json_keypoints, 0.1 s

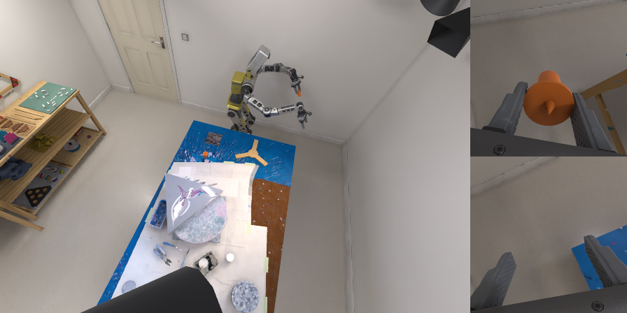R 669 -365 1045, 51 -12 -85, -23 -97 0, 80. L 570 54 1077, 55 -33 -77, -50 -86 0, 48. Base. Camera 234 -1863 2489, -7 55 -83, 97 23 7
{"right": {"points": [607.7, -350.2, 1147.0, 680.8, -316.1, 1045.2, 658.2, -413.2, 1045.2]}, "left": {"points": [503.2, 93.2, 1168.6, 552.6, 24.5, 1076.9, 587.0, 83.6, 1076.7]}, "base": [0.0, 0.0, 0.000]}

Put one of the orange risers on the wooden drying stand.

{"right": {"points": [607.6, -350.2, 1147.0, 680.7, -316.2, 1045.1, 658.1, -413.2, 1045.2]}, "left": {"points": [502.9, 93.4, 1168.7, 554.8, 29.1, 1076.9, 584.2, 79.5, 1076.8]}, "base": [8.9, 0.0, 0.001]}
